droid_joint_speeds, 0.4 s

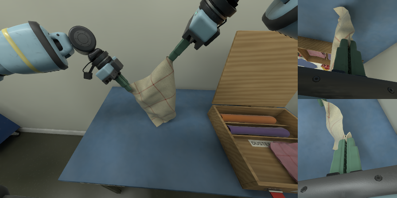R joints 138 30 -73 93 -78 81 -7, 536 -42 342, 31 47 -82, 94 -28 19, 2. L joints 135 43 -96 93 126 -68 -44, 545 123 203, 0 -58 -81, 100 1 0, 2. Torso joints 379. Base. Head 5 42. Camera 208 7 448, 74 6 -67, 9 -100 0

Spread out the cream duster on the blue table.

[0.04, 0.10, -0.03, 0.13, 0.11, 0.09, 0.66, 1.00, 0.18, -0.04, -0.03, 0.12, -0.08, -0.20, 0.24, 1.00, 0.000, 0.000, 0.000, 0.000, 0.00, 0.00]
